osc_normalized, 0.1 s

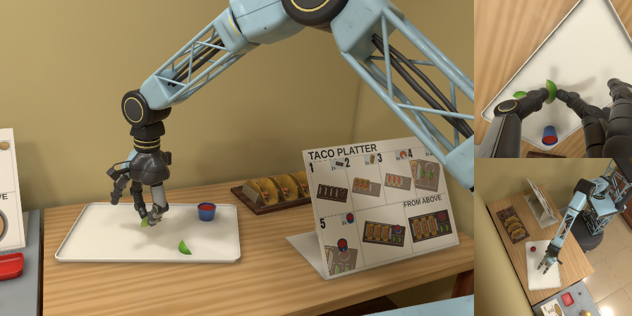R 719 461 948, 5 3 -100, 88 48 6, 11, tips 0 -19 176, 30 106 170, 0 15 178, -30 110 168. Camera -207 509 1461, 89 -26 -37, -27 -96 4

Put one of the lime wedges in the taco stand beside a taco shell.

[0.062, -0.115, 0.018, 0.050, -0.065, -0.198, 1.00, 0.000, 0.000, 0.000, 0.000, -0.010, 0.005, 0.000, 0.000, 0.000, 0.000, 0.000, 0.000]
